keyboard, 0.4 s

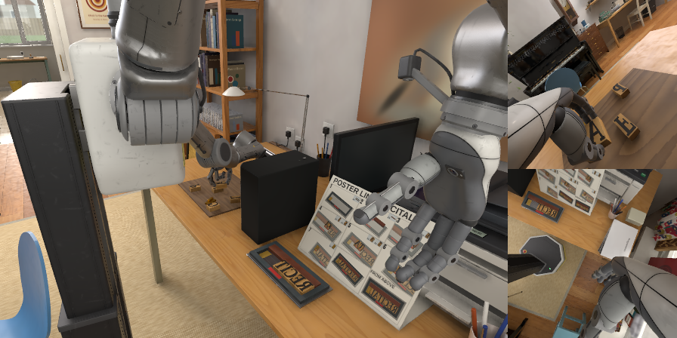R 146 223 308, -74 61 -28, 57 79 22, 104, tips 9 -10 133, 25 112 135, 7 113 135, -11 113 131. L -157 669 1379, -5 100 -1, 94 5 33, 46, tips 13 -19 134, 26 -81 135, 6 -81 135, -11 -43 68. Base. Camera 750, 0 40 92, 100 0 0

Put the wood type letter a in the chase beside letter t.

L> a52 r39 w15 e27 x15 thumb 0 -2 0 index 0 1 0 middle 0 1 0 ring 0 -1 -4
